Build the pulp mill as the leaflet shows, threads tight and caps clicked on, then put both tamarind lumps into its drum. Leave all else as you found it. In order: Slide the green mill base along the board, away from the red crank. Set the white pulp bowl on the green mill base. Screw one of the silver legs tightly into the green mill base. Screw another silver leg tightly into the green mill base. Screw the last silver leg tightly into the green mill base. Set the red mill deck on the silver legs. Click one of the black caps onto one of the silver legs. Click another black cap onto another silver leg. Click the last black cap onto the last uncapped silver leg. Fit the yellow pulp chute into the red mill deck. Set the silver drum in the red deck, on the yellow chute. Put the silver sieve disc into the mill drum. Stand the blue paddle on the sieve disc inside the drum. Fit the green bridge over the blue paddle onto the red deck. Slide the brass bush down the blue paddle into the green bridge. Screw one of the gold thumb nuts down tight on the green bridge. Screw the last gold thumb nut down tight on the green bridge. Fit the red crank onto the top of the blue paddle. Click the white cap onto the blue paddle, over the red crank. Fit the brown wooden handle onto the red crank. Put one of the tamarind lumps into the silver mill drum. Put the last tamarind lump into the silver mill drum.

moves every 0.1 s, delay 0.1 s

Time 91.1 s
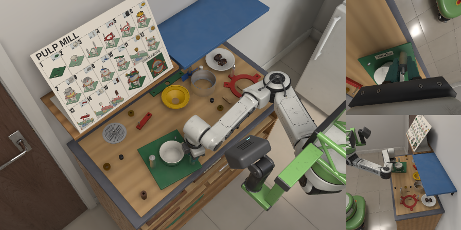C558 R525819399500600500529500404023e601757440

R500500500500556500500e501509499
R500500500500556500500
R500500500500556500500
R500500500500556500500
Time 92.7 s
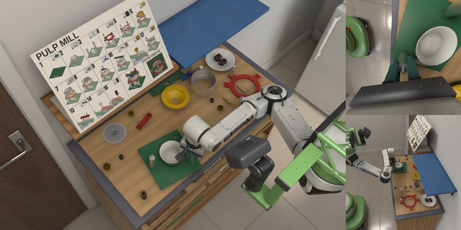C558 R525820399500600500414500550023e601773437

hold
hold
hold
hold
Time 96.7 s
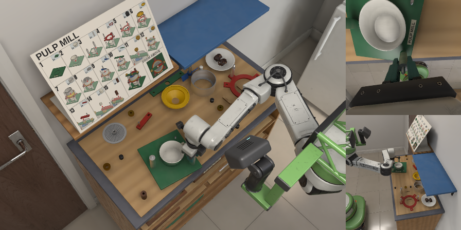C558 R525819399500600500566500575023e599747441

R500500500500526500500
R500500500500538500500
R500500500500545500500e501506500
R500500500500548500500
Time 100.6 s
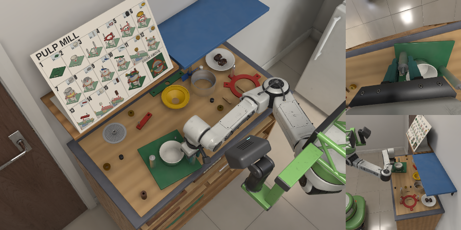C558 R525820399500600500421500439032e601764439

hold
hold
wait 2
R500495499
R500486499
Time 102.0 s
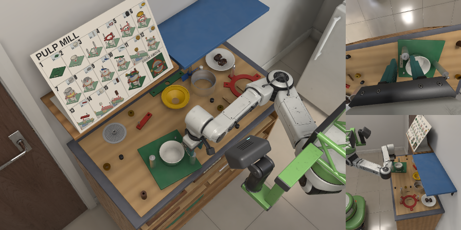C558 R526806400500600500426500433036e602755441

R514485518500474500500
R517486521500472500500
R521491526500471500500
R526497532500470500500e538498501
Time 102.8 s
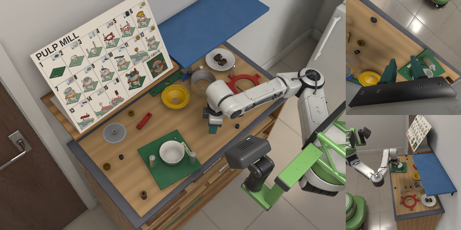C558 R547801425499600499500499400039e629753441

R539510548501471500500e544505489
R539509548500471500500e540503488
R538508548500470500500e534502488
R538509547501470500500e530502488
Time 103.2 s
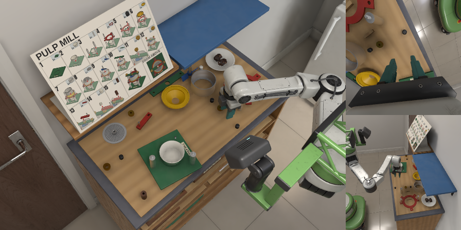C558 R564805445500600499541499409039e647755437

R536508544501471500500e524499490
R534507541501472500500
R528506534501476500500
R520505524501483500500
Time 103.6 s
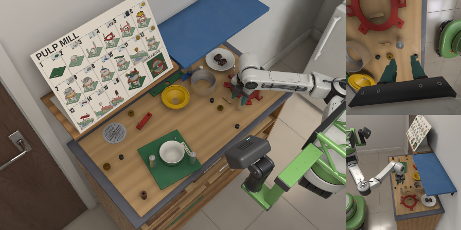C558 R579809463500600500574500433039e658756432

R512503514500490499500
R505501506
R501500501500499500500
hold
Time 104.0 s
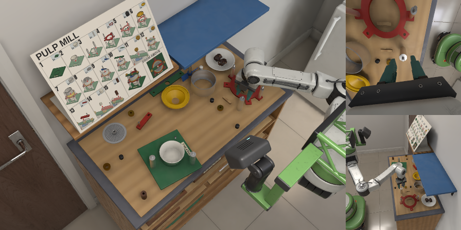C558 R583810468500600499582499443039e660756431

hold
hold
R499506500501499500500
R499513500
R499518499500499500500
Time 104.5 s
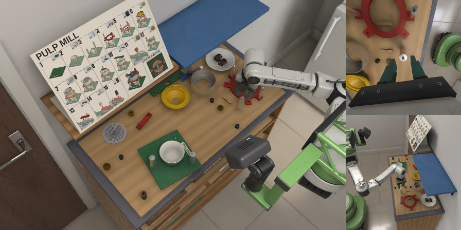C558 R583811468500600500582500443039e660757431

R499520499500499500500
R500520500
R500518500
R500514500e500504499
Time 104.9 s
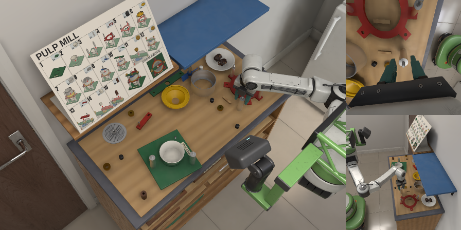C558 R583819468500600500583500444039e660762430

R500509500
hold
hold
hold
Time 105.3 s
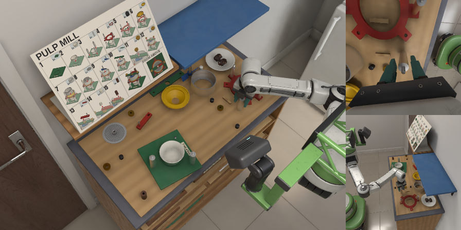C558 R583823468500600500583500444039e660763430

R500499500500500500461
hold
hold
hold
hold
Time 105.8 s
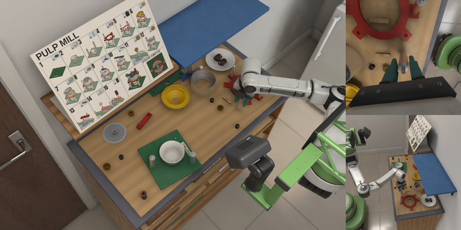C558 R583823468500600500583500444032e660763430

hold
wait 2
R499497499500499500500
R496494498500498500500
R489492494500495500500
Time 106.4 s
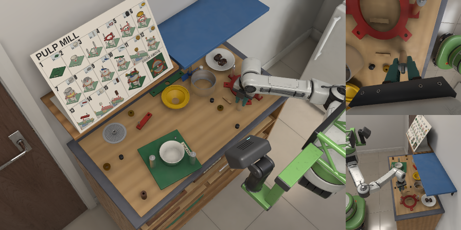C558 R583823468500600500583500445023e660763430

R481492489500490500500
R471489483500485500500
R462487479500480500500
R454486475500476500500
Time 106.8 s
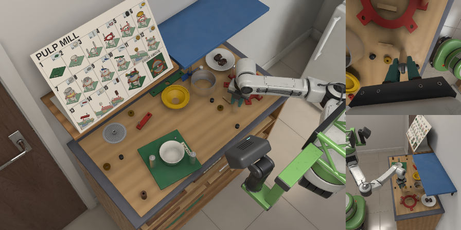C558 R577820465500600500588500453023e655761433

R449486472500473500500e461490515
R446487470500472500500e456489514
R445489470500472501500e452490512
R445493470500472501500e449495509
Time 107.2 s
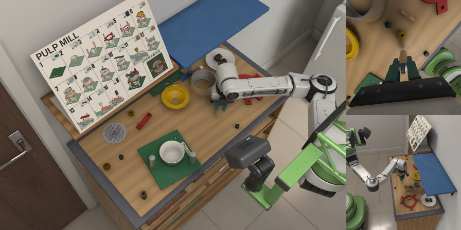C558 R554814453500600500600500492023e639757439

R445497470500472500500e447497506
R444497470500473500500e446495503
R445497470500473501500
R449496471500474501500
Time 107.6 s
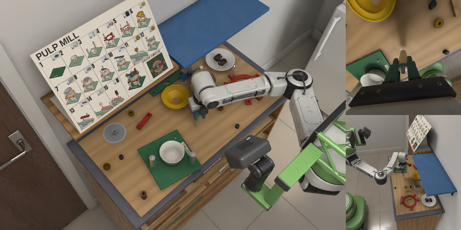C558 R534812442500600500596500528023e616755442

R454497474500477500500
R464498480500483500500
R476499486500488501500
R489499493500494501500e490497498
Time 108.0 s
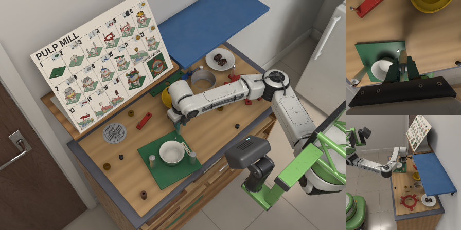C558 R511811430500600500579500562023e597754440

R496500498
hold
hold
R501499500
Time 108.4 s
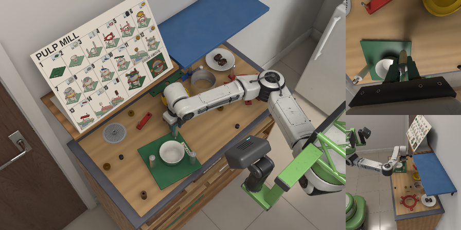C558 R508811428499600500575500566023e594754439

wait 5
R501499500
hold
hold
hold
R500501500
R500503500
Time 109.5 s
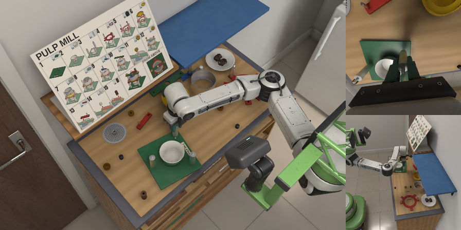C558 R508811429500600500575500566023e594754439

R501505500
R501505500
R501505500
R500505500
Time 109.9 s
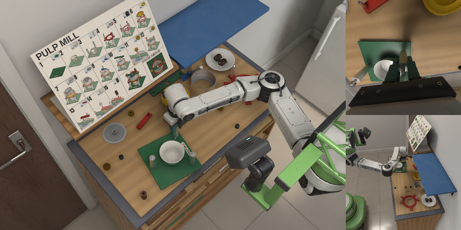C558 R509813429500600500575500566023e594755439

R500505500
R500505500
R500505500
R500506500
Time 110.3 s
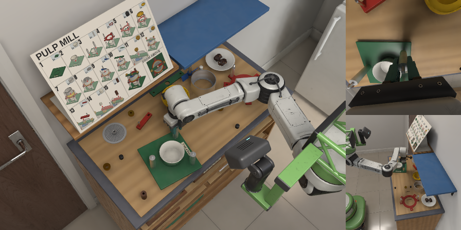C558 R509816429500600500575500566023e594756439

R500506499
R501505499500500499500
R501504500
hold
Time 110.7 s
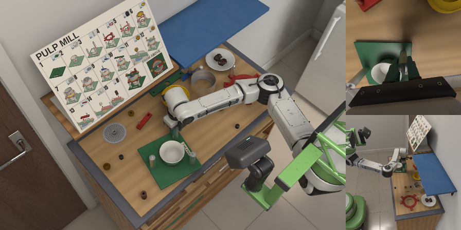C558 R509818428500600500575500566023e594758439

hold
R501502500500514500500
R500503500500529500500e499504499
R500503500500542500500
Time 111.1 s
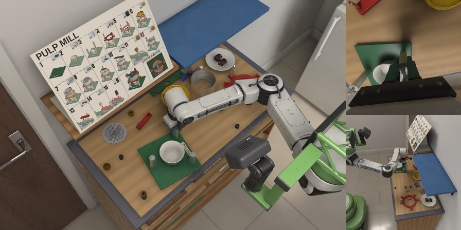C558 R509818428500600500580500560023e594758439

R500503500500550500500e500506499
R500503500500554500500
R501503500500555500500
R501503501499555500500e502509499
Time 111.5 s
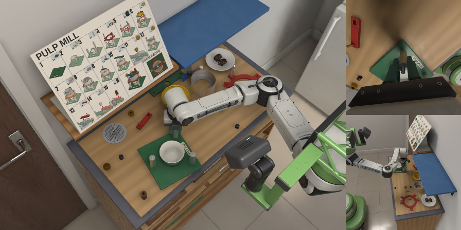C558 R508818428500600500599500488023e594760438

R501503501499554500500
R501503501500554500500
R501503500500555500500
R501503500500555500500e501510498
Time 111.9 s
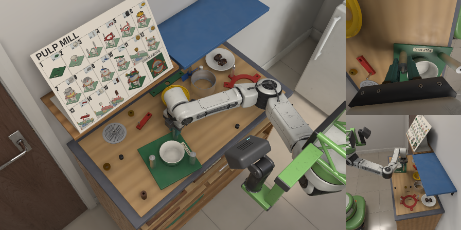C558 R508818429500600500563500422023e594764438

R501503501500555500500
R501503501500555500500
R501503501500555500500e501512497
R501503500500555500500
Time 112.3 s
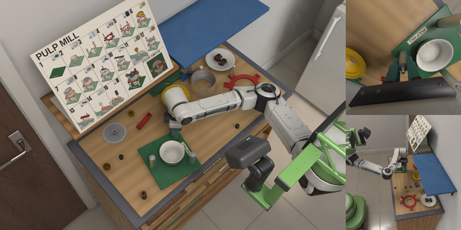C558 R508818429500600500489500401023e593768436

R502503500500555500500e502511497
R502503500500555500500e502501500
R502503500500554500500e502498501
R502503500500554500500
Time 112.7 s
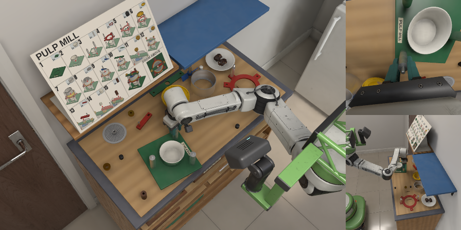C558 R508818429500600500422500437023e593771436

R502503500500555500500e502502500
R501503500500555500500e502495502
R501503500500555500500
R501503500500555500500e501508498
